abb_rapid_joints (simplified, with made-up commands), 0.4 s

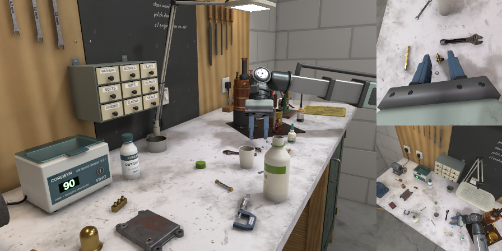R joints -33 101 94 117 36 -92 105, 588 500 955, -22 55 -80, 93 37 0, 36. Camera 255 1354 1244, 57 -78 -27, -81 -58 -4
MoveAbsJ [-32.9,100.5,93.5,117.2,35.9,-91.9,105.0], v10, fine, tool0;
g_MoveTo 36.4;

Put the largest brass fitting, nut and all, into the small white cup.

MoveAbsJ [-33.1,100.1,93.3,116.9,35.8,-91.5,105.0], v10, fine, tool0;
